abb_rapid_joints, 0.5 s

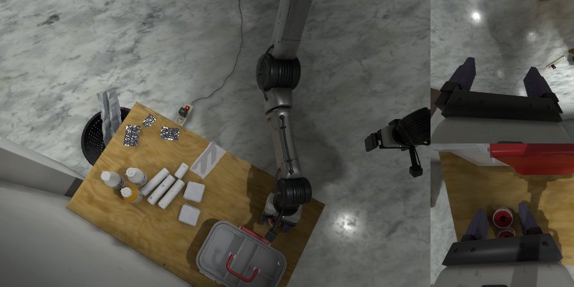R joints 33 10 -13 59 3 -67 28, 664 -293 28, 41 -15 -90, -35 -94 0, 59. L joints 42 19 -66 97 45 -98 65, 447 40 90, 0 0 -100, 0 -100 0, 94. Torso joints 166. Base. Camera 693 -465 1054, -26 0 -97, 2 100 -1
T_ROB_R: MoveAbsJ [33.1,9.8,-12.7,59.4,3.3,-67.4,28.3], vmax, fine, tool0;
T_ROB_R: g_MoveTo 58.9;
T_ROB_L: MoveAbsJ [41.5,18.6,-66.1,97.3,45.2,-98.1,65.4], vmax, fine, tool0;
T_ROB_L: g_MoveTo 94.0;
Set_torso [165.6];
Set_base [0.0,0.0,0.0];

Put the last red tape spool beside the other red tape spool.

T_ROB_R: MoveAbsJ [32.1,10.8,-12.2,77.3,8.5,-93.3,28.6], vmax, fine, tool0;
T_ROB_L: MoveAbsJ [41.4,18.7,-66.1,97.3,45.2,-98.0,65.3], vmax, fine, tool0;
Set_torso [166.8];
